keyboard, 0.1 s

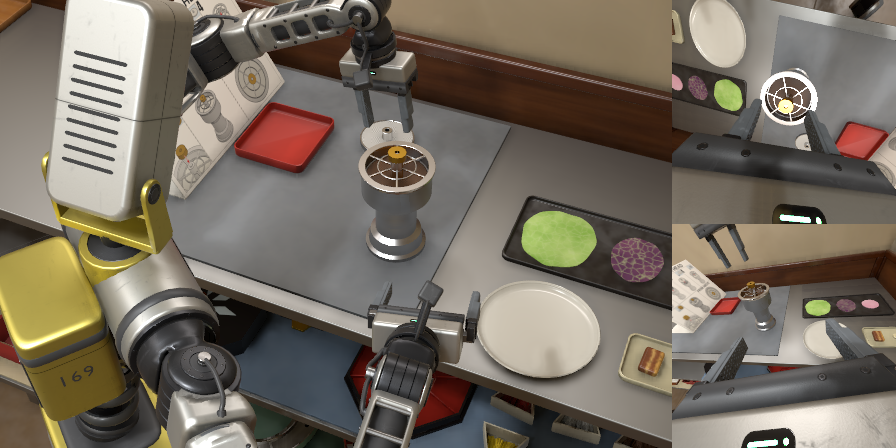R 96 958 811, 24 33 91, 97 -6 -23, 110. L 52 935 1165, 15 98 -8, -88 17 44, 60. Base. Camera 1250, -2 71 71, 100 3 0

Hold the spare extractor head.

R> a3 f12 w19 i1 q1 L> d3 f5 w6 i1 e3 j3
